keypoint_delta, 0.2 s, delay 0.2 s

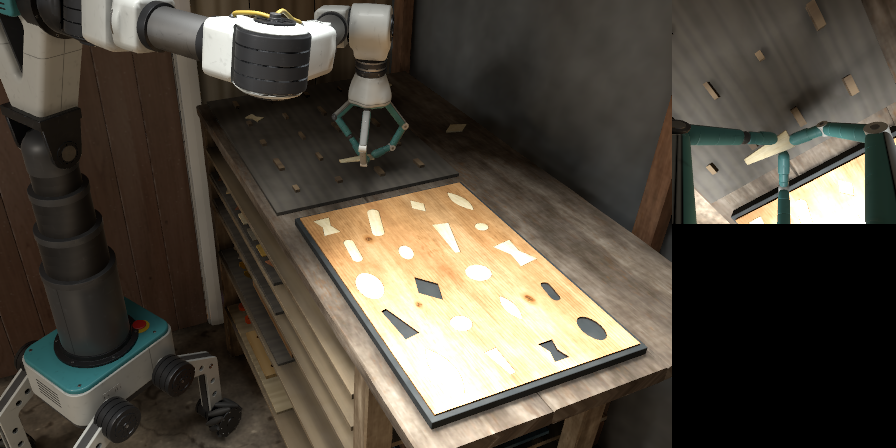R 64 684 1232, -1 100 1, 77 1 -64, 19, tips 0 -16 167, 13 7 167, -14 8 167. Base. Camera 716, 0 56 83, 100 0 0

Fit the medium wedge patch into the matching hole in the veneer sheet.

R524500364522501498482500504t500503499i499499499m502497498 B500500500
